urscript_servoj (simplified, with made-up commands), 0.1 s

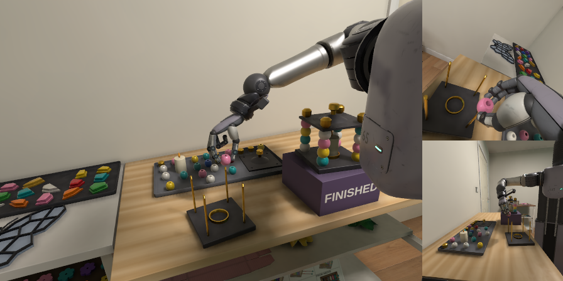R joints 69 107 92 133 -86 -32 14, 358 -245 970, -7 34 -94, 98 21 0, 21, tips 13 22 104, 20 56 105, 5 55 105, -8 36 47. Torso joints 829. Base. Camera 255 316 1239, 22 -91 -36, -98 -20 -9
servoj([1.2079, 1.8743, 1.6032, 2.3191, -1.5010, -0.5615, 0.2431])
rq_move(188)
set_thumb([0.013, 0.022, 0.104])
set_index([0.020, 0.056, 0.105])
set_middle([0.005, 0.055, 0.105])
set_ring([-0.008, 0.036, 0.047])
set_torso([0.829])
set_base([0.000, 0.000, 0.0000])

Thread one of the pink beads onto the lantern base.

servoj([1.3728, 1.8760, 1.4684, 2.3199, -1.5269, -0.6126, 0.2492])
rq_move(236)
set_thumb([0.014, 0.031, 0.102])
set_index([0.019, 0.049, 0.104])
set_middle([0.005, 0.052, 0.104])
set_ring([-0.008, 0.035, 0.047])
set_base([0.000, 0.000, 0.0002])
